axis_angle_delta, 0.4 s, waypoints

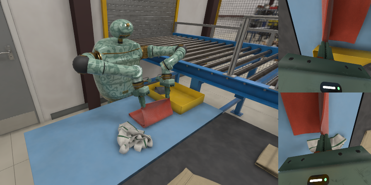R 502 -105 140, 27 9 -96, 94 21 28, 2. L 511 105 140, 26 -8 -96, -94 22 -27, 2. Base. Camera 1117 -648 655, -68 57 -46, 63 78 3

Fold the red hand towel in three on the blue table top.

right position: -9.1 0.1 -7.0; rotation: -0.42 -0.01 0.91 29.2; gripper: 0.0
left position: -8.7 0.2 -7.1; rotation: 0.41 -0.03 -0.91 28.5; gripper: 0.0
base: 0.0 0.0 0.0
